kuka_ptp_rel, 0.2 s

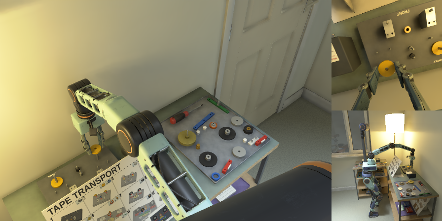R joints 3 62 2 49 -2 69 0, 704 -30 116, 1 0 -100, 2 100 0, 42. Torso joints 375. Base. Camera -63 259 1056, 55 -46 -70, -65 -76 0

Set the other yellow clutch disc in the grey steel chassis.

PTP_REL {A1 -0.01, A2 0.39, A3 -0.02, A4 0.21, A5 0.00, A6 -0.60, A7 0.01}
GRIP(38.1)
